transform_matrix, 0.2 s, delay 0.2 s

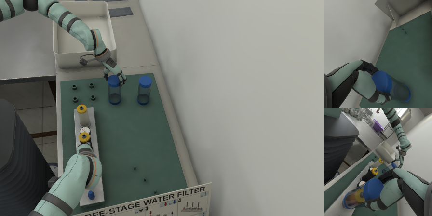R 405 -197 222, 0 0 -100, 9 100 0, 50, tips 14 8 105, 17 71 105, 3 70 105. L 545 185 149, -1 0 -100, -82 57 1, 53, tips 13 -6 104, 18 -72 105, 4 -72 105. Base. Camera 462 -525 985, 25 53 -81, 96 -24 14
right matrix: -0.996 0.087 -0.004 0.405 0.086 0.996 0.005 -0.197 0.005 0.004 -1.000 0.222; gripper: 0.050; thumb: 0.014 0.008 0.105; index: 0.017 0.071 0.105; middle: 0.003 0.070 0.105
left matrix: -0.568 -0.823 -0.011 0.545 -0.823 0.568 0.000 0.185 0.006 0.009 -1.000 0.149; gripper: 0.053; thumb: 0.013 -0.006 0.104; index: 0.018 -0.072 0.105; middle: 0.004 -0.072 0.105
base: 0.000 0.000 0.000

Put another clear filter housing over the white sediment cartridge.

right matrix: -0.996 0.087 -0.001 0.404 0.087 0.996 0.004 -0.196 0.001 0.004 -1.000 0.204; gripper: 0.035; thumb: 0.014 0.031 0.102; index: 0.018 0.057 0.104; middle: 0.003 0.061 0.104
left matrix: -0.568 -0.823 -0.010 0.545 -0.823 0.568 0.000 0.186 0.005 0.008 -1.000 0.149; gripper: 0.036; thumb: 0.014 -0.029 0.101; index: 0.017 -0.058 0.104; middle: 0.004 -0.066 0.104
